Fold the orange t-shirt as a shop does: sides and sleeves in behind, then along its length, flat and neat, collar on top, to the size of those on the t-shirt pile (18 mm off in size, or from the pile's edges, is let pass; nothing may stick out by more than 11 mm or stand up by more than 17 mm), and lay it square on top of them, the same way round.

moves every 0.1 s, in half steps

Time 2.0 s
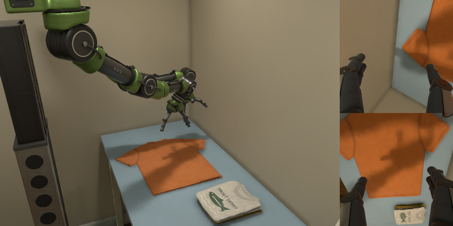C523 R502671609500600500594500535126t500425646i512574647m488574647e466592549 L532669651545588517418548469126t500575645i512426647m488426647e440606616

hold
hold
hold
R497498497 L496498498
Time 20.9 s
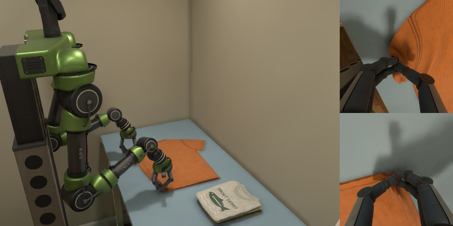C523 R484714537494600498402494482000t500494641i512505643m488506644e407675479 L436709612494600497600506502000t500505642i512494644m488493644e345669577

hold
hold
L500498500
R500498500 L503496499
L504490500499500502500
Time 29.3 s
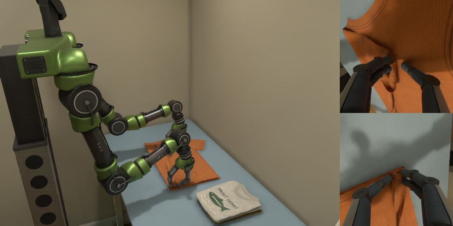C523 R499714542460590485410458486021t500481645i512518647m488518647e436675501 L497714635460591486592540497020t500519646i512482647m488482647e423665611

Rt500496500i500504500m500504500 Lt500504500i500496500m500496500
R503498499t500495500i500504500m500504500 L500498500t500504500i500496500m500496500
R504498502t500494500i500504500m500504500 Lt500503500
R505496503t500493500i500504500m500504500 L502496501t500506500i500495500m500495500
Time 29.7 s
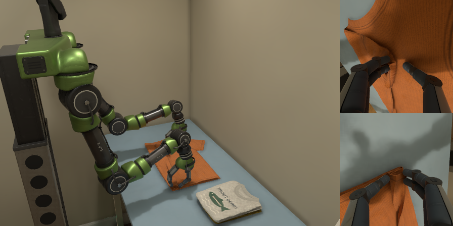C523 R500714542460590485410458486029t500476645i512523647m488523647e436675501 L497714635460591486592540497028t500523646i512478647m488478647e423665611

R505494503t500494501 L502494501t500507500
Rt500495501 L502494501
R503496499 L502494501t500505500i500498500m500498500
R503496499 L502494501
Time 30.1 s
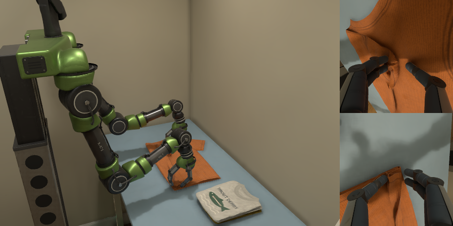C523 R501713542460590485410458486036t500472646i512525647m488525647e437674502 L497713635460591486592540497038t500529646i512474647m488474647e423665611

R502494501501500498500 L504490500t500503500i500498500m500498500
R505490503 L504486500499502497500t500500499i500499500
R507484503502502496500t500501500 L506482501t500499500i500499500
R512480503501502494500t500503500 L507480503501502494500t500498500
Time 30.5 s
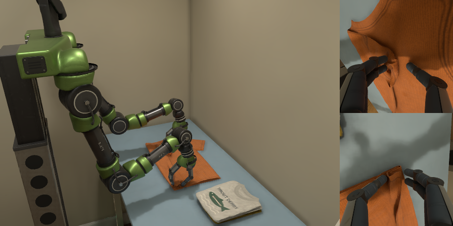C523 R502712543461591486410459486037t500471646i512525647m488525647e438674502 L498711635461591486592539496040t500530645i512473647m488473647e424664611

R514478504501502494500 L511476505503502495500i500499500
R516476508502502492500 L511474505503502493500
R518474508502502492500 L514472504502502492500
R519472507502502492500 L512472503502502492500
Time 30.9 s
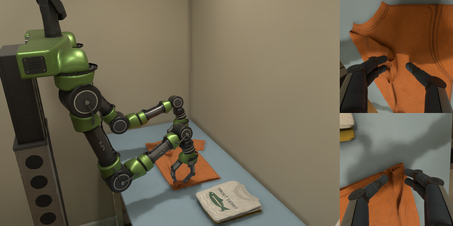C523 R505708544465593487408464487034t500474646i512525647m488525647e439674503 L501707636465593487594535495039t500529645i512472647m488473647e425664612

R519470507502504492500 L514470504502504492500
R521468507502504490500 L514468504502504490500
R524466509503504488500 L515466505502504490500
R528462511504504486500 L516462508503502488500
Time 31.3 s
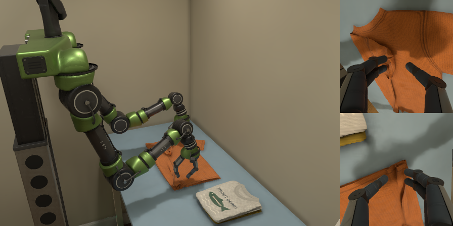C523 R510702545470595488406469489034t500474646i512525647m488525647e441673505 L504702637470595489595530494039t500529645i512472647m488473647e425663612

R530458512504504486500 L518458508504502486500
R534454513505506485500 L520456509506502483500
R537450515506506483500 L522452510507504481500
R540448518507506481500 L521450512507504481500
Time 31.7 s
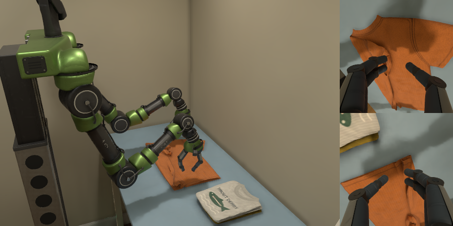C523 R516695548479597492403478491034t500474646i512525647m488525647e444672507 L508694639479597492598520493039t500529645i512472647m488473647e426663612

R541448517505506480500 L523450513507504481500
R537452515505506480500 L522454510506504483500
R532458512506506483500 L518460508505504485500
R524468511 L513468506503502488500
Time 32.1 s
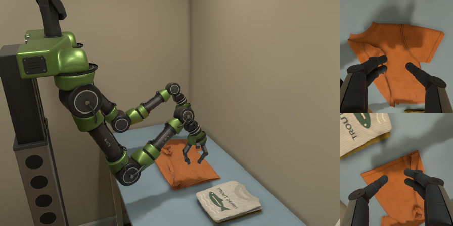C523 R523687551489599496401489494034t500474646i512525647m488525647e448670509 L512687641489599496599511491039t500529645i512472647m488473647e427662613

R515478507503502493500 L507478503504500491500
R507488503 L504488502503500495500
hold
R500498500501500498500
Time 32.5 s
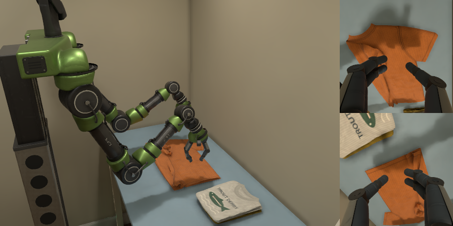C523 R524685552491600496401491495034t500474646i512525647m488525647e449670510 L513685642492600497599508491039t500529645i512472647m488473647e427662613

L498498499
hold
hold
R495500497 L496498498
R491502496501500498500 L495500497
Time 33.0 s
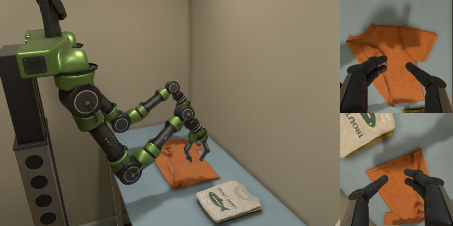C523 R524685552492600497400492495034t500474646i512525647m488525647e449670510 L512685642492600497599508491039t500529645i512472647m488473647e426662613

R484508492501498494500 L490502498
R478514490502496490500 L486504496501498498500
R468518488504496486500 L480506495
R463524485507494485500 L477508494501498498500
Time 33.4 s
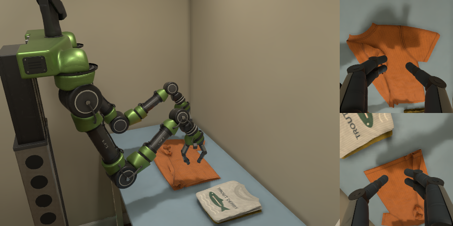C523 R521688550498600498400498493034t500474646i512525647m488525647e443672507 L510686641493600497599507492039t500529645i512472647m488473647e425664613

R458528485508494484500 L472510494501498498500
R457532484508494484500 L470510493502496496500
R457532484506494483500 L470514493
R458534485506494483500 L470514493502496496500
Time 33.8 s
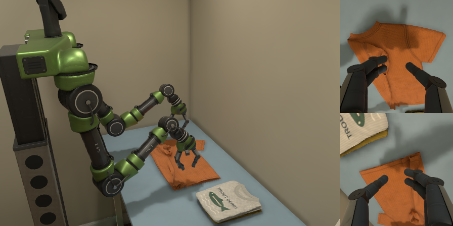C523 R514693548508600502401508489034t500474646i512525647m488525647e431676499 L506688640494600498600506494039t500529645i512472647m488473647e420667611

R461534484505494485500 L468514492
R465536486505494485500 L468512492502496496500
R466534487504494486500 L468512492
R468534488506496487500 L470512493502496496500
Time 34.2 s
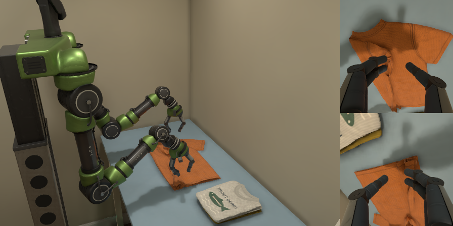C523 R508699546516599505402517486034t500474646i512525647m488525647e420677491 L500691639496600498600504496039t500529645i512472647m488473647e414669609

R472534489505496489500 L470512493
R476534491504496491500 L468514492501496498500
R479534493504496491500 L468514492501496498500
R481534493503498493500 L468514492502496496500
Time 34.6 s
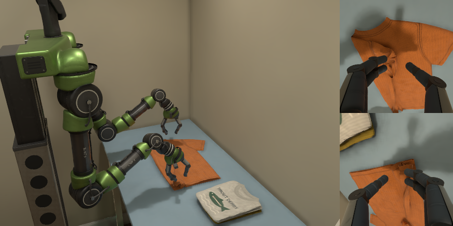C523 R504705545522597508404523484034t500474646i512525647m488525647e412676484 L496693638498600499600502498039t500529645i512472647m488473647e408672606

R484534492503498495500 L472512494
R487530494503498495500 L473512492502498496500
R491526496 L477510494501498498500
R495520497 L480508495
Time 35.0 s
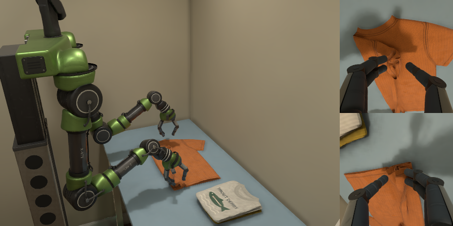C523 R503710544524597509405525484034t500474646i512525647m488525647e408676480 L491695637499600500600501499039t500529645i512472647m488473647e403674604

R496514498 L486504498501498498500
R498508499
L495500497
hold
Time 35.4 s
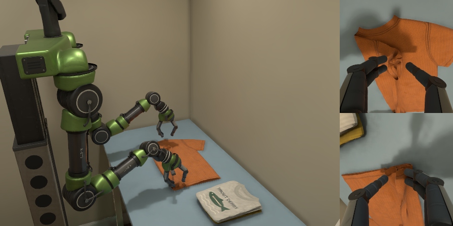C523 R502712544524597509405525484034t500474646i512525647m488525647e408676480 L490696637500600500600500500039t500529645i512472647m488473647e401674603

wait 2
R501500498
R503500499
R508500502
R512500503
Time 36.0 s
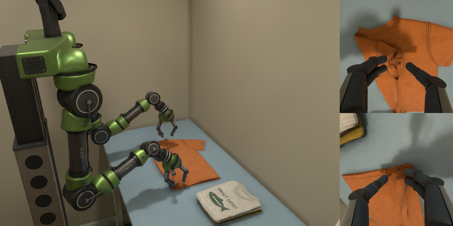C523 R503712544524597509405525484034t500474646i512525647m488525647e408676480 L490696637500600500600500500039t500529645i512472647m488473647e401674603

R514500504
R514500504498500499500
R515500505
R517500506
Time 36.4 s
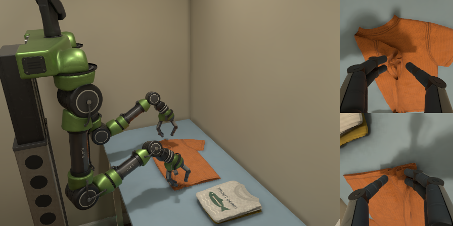C523 R506712545524597508405525484034t500474646i512525647m488525647e410676482 L490696637500600500600500500039t500529645i512472647m488473647e401674603

R517500506
R515502505 L498500499
R515500505
R514500504
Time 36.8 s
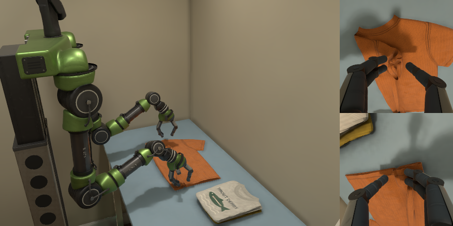C523 R509712546524597508405525484034t500474646i512525647m488525647e412676484 L490696637500600500600500500039t500529645i512472647m488473647e401674603

R512500503
R506500501
hold
hold
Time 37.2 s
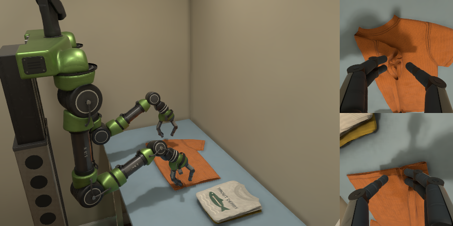C523 R510713546524597508405525484034t500474646i512525647m488525647e413677485 L490696637500600500600500500039t500529645i512472647m488473647e401674603

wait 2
R500498500
R502498501
R506500501
R508500502
R512500503
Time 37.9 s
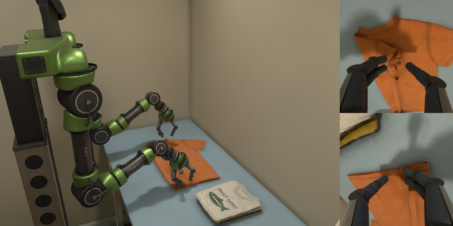C523 R511713547524597508405525484034t500474646i512525647m488525647e414677486 L490696637500600500600500500039t500529645i512472647m488473647e401674603

R515498505
R517498506
R519498507
R519498507503500499500
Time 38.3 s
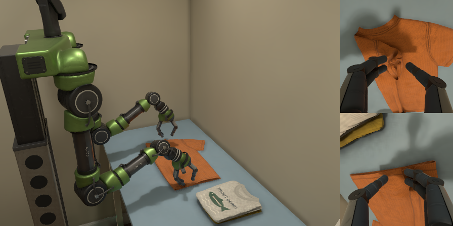C523 R514713548524597508405525484034t500474646i512525647m488525647e416677488 L490696637500600500600500500039t500529645i512472647m488473647e401674603

R519498507
R519500507
R519500507500500500500
R519498507
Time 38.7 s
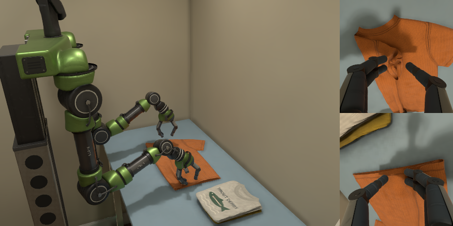C523 R518713549525596509405526484034t500474646i512525647m488525647e419677490 L490696637500600500600500500039t500529645i512472647m488473647e401674603

R519496507
R519496507
R521494507
R520490509
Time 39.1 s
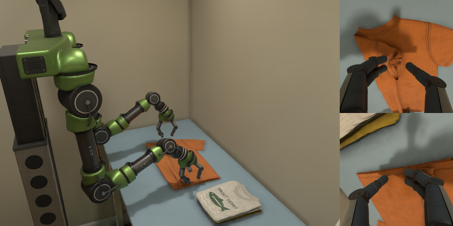C523 R522712550524597509405526484034t500474646i512525647m488525647e422677492 L490696637500600500600500500039t500529645i512472647m488473647e401674603

R519488507
R519484507
R519478507499502502500
R517472506500502504500
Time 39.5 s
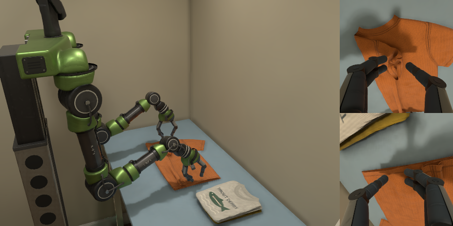C523 R525710551524597509405525484034t500474646i512525647m488525647e425677494 L490696637500600500600500500039t500529645i512472647m488473647e401674603

R515466505499504506500
R514466504499504506500
R511468505497504505500
R507476503
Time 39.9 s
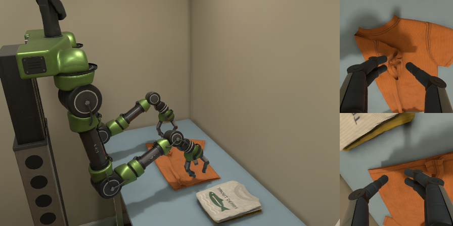C523 R528705552521597508403522486034t500474646i512525647m488525647e430676498 L490696637500600500600500500039t500529645i512472647m488473647e401674603

R504484502499502502500
hold
R498496499
hold
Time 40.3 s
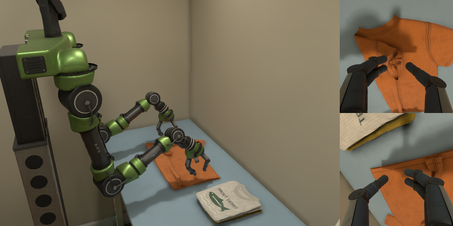C523 R528703553520598507403521487034t500474646i512525647m488525647e432676499 L490696637500600500600500500039t500529645i512472647m488473647e400674603

hold
R500498500 L499500497501500498500
L499504493502498496500
R504500500499502502500 L500512487504498491500
R506500501t500501500 L498518479507496485500
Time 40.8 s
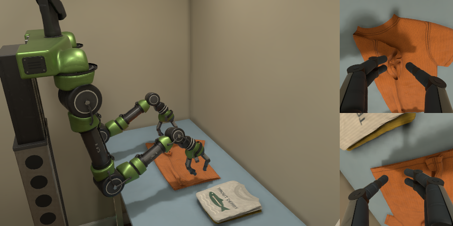C523 R529703553520598507403521487034t500474646i512525647m488525647e432676499 L490697636502600501600498501039t500529645i512472647m488473647e399675602

R508500502500504504500 L499524478507496481500
R512498503500504504500i500499500m500499500 L498526475507496479500
R514498504500506504500 L500530476507496481500
R517500506498508504500 L499530478506496483500
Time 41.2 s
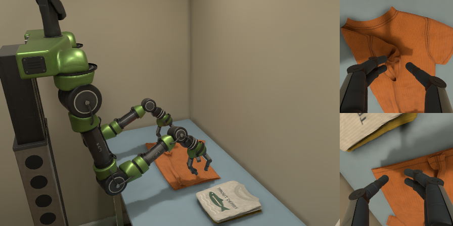C523 R531703553518598507402518489033t500475646i512524647m488524647e435675501 L490701633513599505599487503039t500529645i512472647m488473647e390676598

R519500507498508504500 L500532480505496485500
R521500507500508504500t500501500i500499500m500499500 L499532484504498486500
R521500507499508506500 L500532487505498489500
R521500507499510506500t500501500 L499530488504498491500
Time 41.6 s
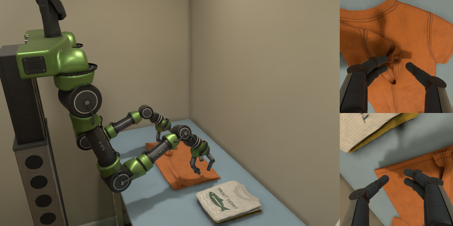C523 R534703555515599505401515494031t500475646i512524646m488523647e439674504 L491707630521598508598479504039t500529645i512472647m488473647e384677595

R521500507497510505500 L497528492
R522500506497510505500t500501500 L498524495
R522500506497508505500i500499500m500499500 L499518497501500498500
R522500506499508506500t500501500 L499512497501500498500
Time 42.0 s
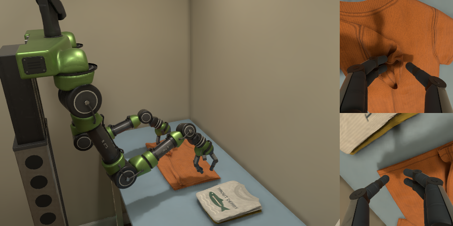C523 R538703556512599503401512499030t500476646i512523646m488523647e445672507 L491711629523597509597477504039t500529645i512472647m488473647e381677594

R521500507499508506500 L500506500
R521500507499508506500t500501500 L502502501
R521500507500510504500i500499500m500499500 L507500503
R522500506500510504500t500501500i500499500 L510498507
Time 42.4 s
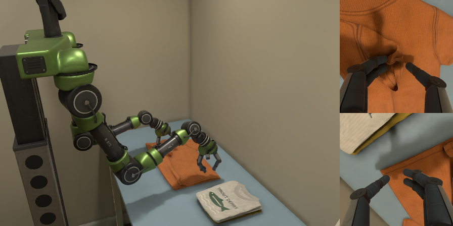C523 R542704557508600502400508504028t500477646i512522646m488522647e450670510 L492712629524597509597476504039t500529645i512472647m488473647e381677594

R522500506497508505500 L514498509
R522500506497508505500t500501500 L515498509
R521500507497508505500i500499500m500499500 L519498511
R521500507499510506500t500501500i500500501 L519498511
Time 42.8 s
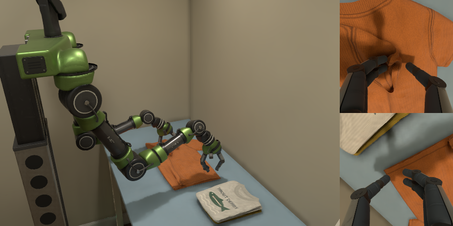C523 R546704558505600501401505509026t500478646i512521646m488521647e454667513 L494712631524597509597476504039t500529645i512472647m488473647e384677595

R521498507500508504500i500499500 L519500511
R519500507500508504500 L519498511
R517500506498506504500 L519498511
R514500504498506504500i500499500m500499500 L517498510
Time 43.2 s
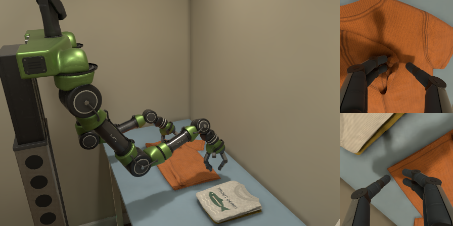C523 R549705560502600500401502514025t500479646i512521647m488521646e459664516 L498713633524597509597476504039t500529645i512472647m488473647e388677596

R512498503498506504500 L515498509
R510498502 L514498509
L510500507
R504498502502502501500 L506498505
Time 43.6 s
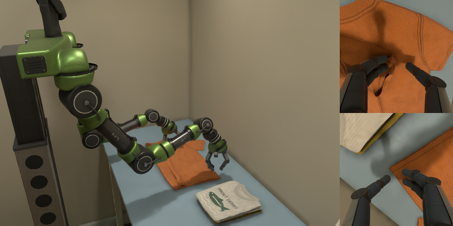C523 R551704560500600500401500517024t500479646i512520647m488520646e462662517 L501713635524597509597476504039t500529645i512472647m488473647e391676597

hold
L500498500
R499500497500500500500
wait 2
R498498499
hold
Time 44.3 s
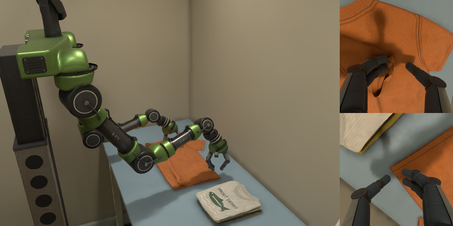C523 R552705560500600500401499517024t500479646i512520647m488520646e462662517 L501713635524597509597476504039t500529645i512472647m488473647e391676598

hold
R498496499
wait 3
L500498500
L502498501
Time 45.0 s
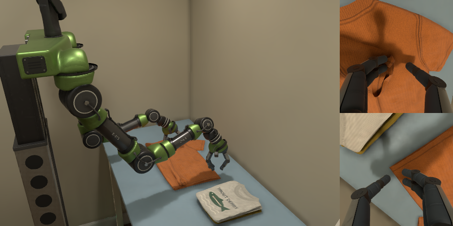C523 R551704560500600500401500517024t500479646i512520647m488520646e462662517 L501713635524597509597476504039t500529645i512472647m488473647e391676598

L504498502
L505500503
L509500504
L513500506
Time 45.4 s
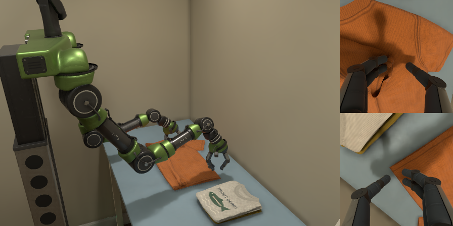C523 R552704560500600500401500517024t500479646i512520647m488520646e462662517 L502713636524597509597476504039t500529645i512472647m488473647e392676598

L516498508
L518498508
L520498509
L520500509499500497500
